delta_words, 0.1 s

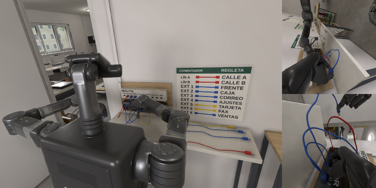R -91 518 1010, 21 69 69, -94 -4 33, 1, tips 17 36 124, 16 59 126, 7 45 63, -11 43 56, -22 41 51. L -315 491 912, 25 76 59, -92 0 39, 2, tips 15 -36 124, 15 -61 126, 7 -44 66, -10 -42 59, -21 -41 53. Base. Camera 1456, -4 36 93, 99 10 0

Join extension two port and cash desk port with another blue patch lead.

R right 9 away 9 tipaway 2 cw 1 tipright 1 close 1t503533483i506466481m500500500r500500500l501500501 L right 0 tipaway 0 close 2t500492498i501507498m500500500r500500500l500500499 B500500500
